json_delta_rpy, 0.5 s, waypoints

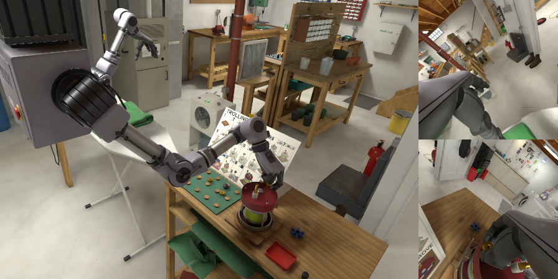R 558 -468 158, 0 0 -100, 1 -100 0, 18, tips 14 31 124, 22 62 124, 5 66 125, -12 42 57, -27 38 52. L 593 424 416, 0 0 -100, -100 0 0, 96, tips 15 12 123, 26 -105 124, 5 -106 125, -16 -106 122, -40 -102 103. Base. Camera -188 -869 805, 61 61 -51, 73 -68 7

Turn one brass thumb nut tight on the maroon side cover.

{"right": {"position": {"x": -0.8, "y": 0.3, "z": -1.2}, "rotation": {"roll": 0.1, "pitch": 0.0, "yaw": -0.1}, "grip": 0.27, "thumb": {"thumb_x": -0.8, "thumb_y": -4.8, "thumb_z": -0.3}, "index": {"index_x": 0.0, "index_y": 2.4, "index_z": 0.0}, "middle": {"middle_x": 0.0, "middle_y": 3.8, "middle_z": -0.1}, "ring": {"ring_x": 0.1, "ring_y": -0.2, "ring_z": -0.8}, "little": {"little_x": -0.2, "little_y": -0.1, "little_z": 0.1}}, "left": {"position": {"x": -0.3, "y": 0.2, "z": -0.3}, "thumb": {"thumb_x": 0.0, "thumb_y": -0.1, "thumb_z": 0.0}}, "base": {"forward": 0.3, "left": -0.5, "turn_left": 0.0}}
